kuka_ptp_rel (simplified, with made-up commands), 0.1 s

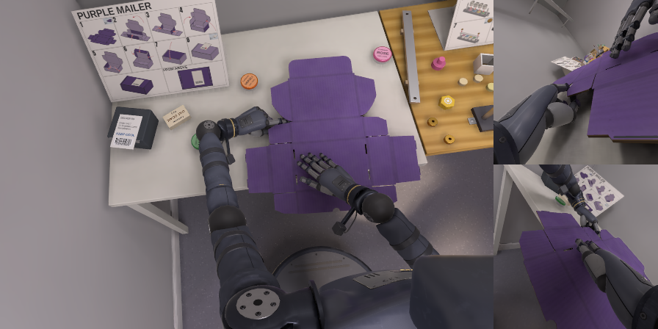R joints -11 5 -35 117 -3 -54 2, 389 23 817, 19 13 -97, 81 54 23, 29, tips 55 104 74, 27 143 97, 4 153 102, -18 142 101, -39 121 88. L joints 36 12 -3 41 84 -80 -100, 605 144 811, 14 -54 -83, -21 80 -56, 0, tips 33 -78 95, 29 -111 121, 5 -41 64, -10 -38 59, -22 -37 55. Torso joints 751. Base. Camera 137 198 1772, 35 4 -94, -11 -99 -8

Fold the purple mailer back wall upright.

R: PTP_REL {A1 0.74, A2 0.47, A3 -1.18, A4 -1.63, A5 -1.55, A6 1.26, A7 2.81}
R: GRIP(29.4)
L: PTP_REL {A1 0.01, A2 0.00, A3 -0.01, A4 0.04, A5 -0.01, A6 0.00, A7 0.05}
